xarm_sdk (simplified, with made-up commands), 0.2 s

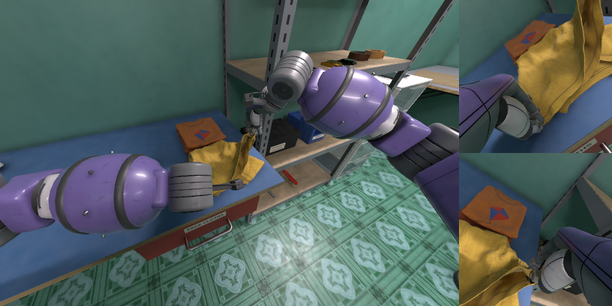R 584 -196 912, 0 0 -100, 100 1 0, 0, tips 16 51 120, 23 56 126, 3 50 123, -12 48 122. L 465 -2 796, 0 0 -100, -99 -11 0, 0, tips 15 -44 124, 21 -53 125, 4 -50 125, -13 -48 122. Base. Head -14 41. Camera 200 -21 1192, 73 -19 -66, -25 -97 0
right.set_servo_cartesian([584.3, -196.4, 911.6, 179.9, 0.0, 90.3])
right.set_gripper_position(0)
right.move_thumb(16.2, 50.6, 119.9)
right.move_index(22.5, 56.4, 126.1)
right.move_middle(3.0, 49.5, 123.2)
right.move_ring(-12.4, 47.5, 121.9)
left.set_servo_cartesian([465.0, -2.3, 796.4, -179.8, -0.2, -83.5])
left.set_gripper_position(0)
left.move_thumb(14.8, -44.3, 123.6)
left.move_index(21.1, -52.7, 125.3)
left.move_middle(3.9, -50.3, 124.8)
left.move_ring(-12.8, -47.7, 122.1)
base.move(0.0, 0.0, 0.0)
head.move(-14.3, 41.2)

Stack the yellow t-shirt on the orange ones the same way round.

right.set_servo_cartesian([582.8, -194.0, 910.5, 179.9, 0.0, 90.3])
right.move_thumb(20.9, 78.4, 101.9)
right.move_index(18.5, 28.4, 112.1)
right.move_middle(4.7, 43.2, 119.0)
right.move_ring(-12.4, 47.5, 122.0)
left.set_servo_cartesian([464.6, -0.1, 794.4, -179.8, -0.2, -83.6])
left.move_thumb(16.9, -62.3, 116.1)
left.move_index(20.1, -41.0, 120.5)
left.move_middle(4.0, -44.7, 122.1)
left.move_ring(-12.6, -46.5, 122.0)
base.move(0.2, 0.1, 0.0)
head.move(-14.4, 41.2)
